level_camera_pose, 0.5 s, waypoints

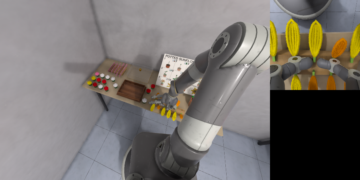R 248 776 392, -4 100 2, -90 -4 43, 8, tips 0 -17 158, 30 124 157, 0 14 160, -30 125 157. Base. Camera 812, 0 81 59, 100 0 0
R562694348496600502410496543008t500500500i500500500m500500500r500500500 B500500500

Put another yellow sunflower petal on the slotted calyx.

R562694348496600502410496543000t500505500m500495500
